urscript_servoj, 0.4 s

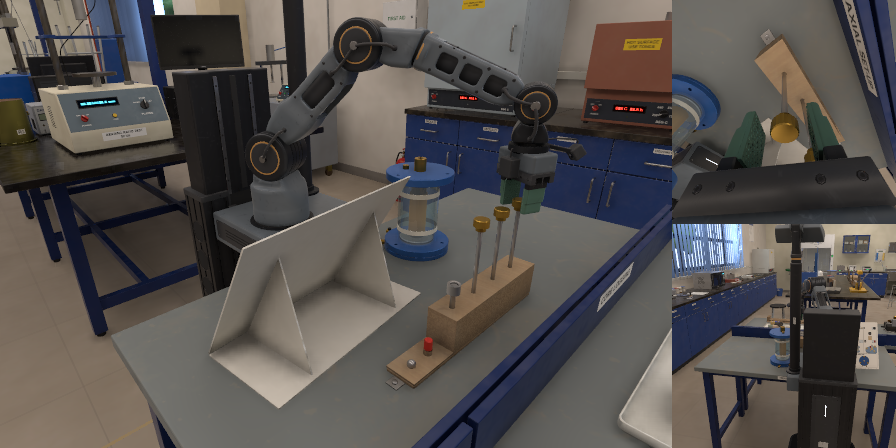R joints -25 37 77 0 66 -40, 548 229 1042, 0 0 -100, 91 -41 0, 48. Torso joints 539. Base. Camera 875 -553 1334, -68 62 -39, 68 74 -3
servoj([-0.4383, 0.6400, 1.3460, -0.0015, 1.1525, -0.7064])
rq_move(125)
set_torso([0.539])
set_base([0.000, 0.000, 0.0000])

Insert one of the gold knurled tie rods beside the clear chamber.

servoj([-0.4377, 0.6383, 1.3503, -0.0007, 1.1485, -0.7072])
rq_move(250)
set_base([0.000, 0.000, 0.0002])
